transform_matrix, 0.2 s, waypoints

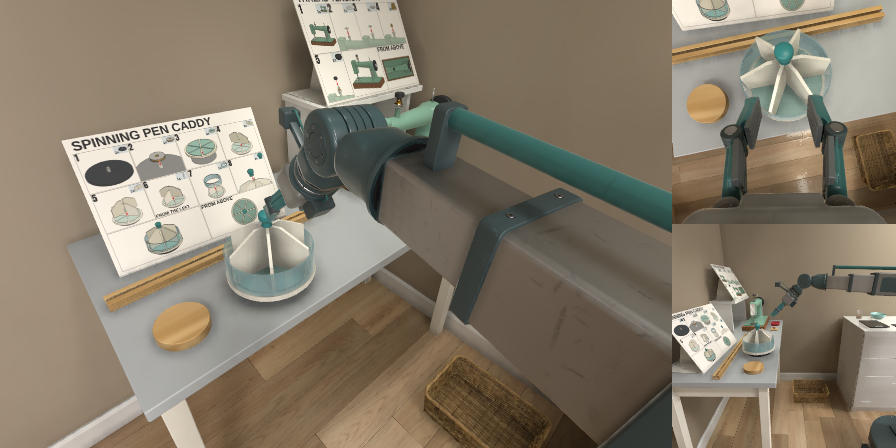R 811 -157 239, 68 -12 -72, -17 -98 -1, 45. Base. Camera 402 121 541, 60 -57 -56, -68 -73 2
matrix: 0.709 -0.175 0.683 0.811 -0.131 -0.985 -0.116 -0.157 0.693 -0.007 -0.721 0.239; gripper: 0.045
base: 0.000 0.000 0.000

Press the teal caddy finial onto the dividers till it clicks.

done
